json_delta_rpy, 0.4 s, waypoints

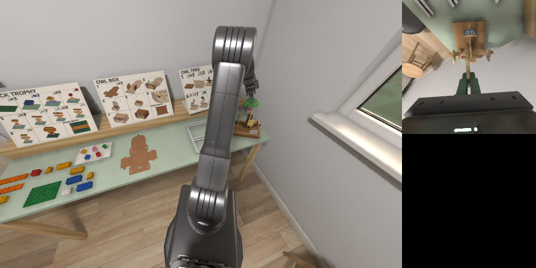R 627 -227 262, -2 -38 -92, 100 -6 0, 6. Base. Camera -89 7 711, 68 7 -73, 10 -100 0

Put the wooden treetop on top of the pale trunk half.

{"arm": {"position": {"x": 8.9, "y": -24.1, "z": -12.1}, "rotation": {"roll": 0.0, "pitch": 0.1, "yaw": -2.0}, "grip": 0.00}, "base": {"forward": 0.0, "left": 0.1, "turn_left": 0.0}}
